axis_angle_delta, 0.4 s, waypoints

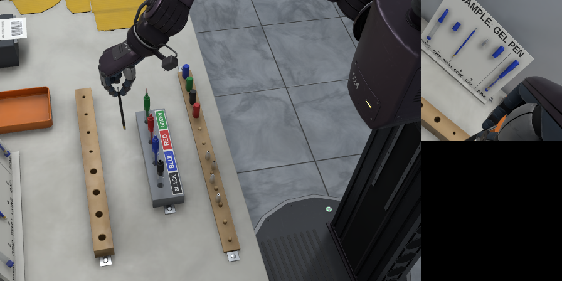R 580 -139 242, 1 0 -100, 100 -5 1, 0, tips 13 32 104, 13 47 105, 6 37 59, -8 34 53, -18 34 47. Base. Camera 670 664 1146, -21 -57 -80, -96 27 6

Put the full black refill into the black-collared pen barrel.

position: -4.6 9.4 1.9; rotation: 0.44 0.77 0.46 0.2; thumb: 0.1 0.2 -0.1; index: 0.0 -0.2 -0.1; middle: 0.0 0.0 0.0; ring: 0.0 0.0 0.0; little: 0.0 0.0 0.0
base: 0.0 0.0 0.0
